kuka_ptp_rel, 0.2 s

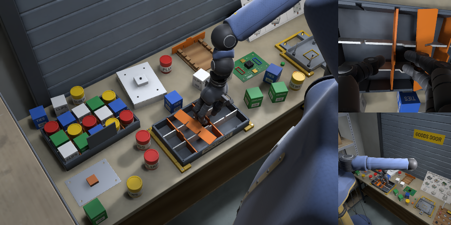R joints 82 74 -118 128 -55 -22 68, 466 -405 71, 6 10 -99, 38 92 12, 36, tips 0 -31 177, 15 28 178, -15 28 178. Torso joints 912. Base. Camera 125 452 1268, 32 -52 -79, -85 -52 0

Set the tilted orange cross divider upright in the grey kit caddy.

PTP_REL {A1 1.35, A2 -1.60, A3 0.81, A4 0.87, A5 -3.99, A6 0.32, A7 2.86}
GRIP(59.6)
SET_thumb({thumb_x 0.0, thumb_y -1.6, thumb_z 0.1})
SET_index({index_x 0.0, index_y 2.4, index_z 0.0})
SET_middle({middle_x 0.0, middle_y 2.3, middle_z 0.0})
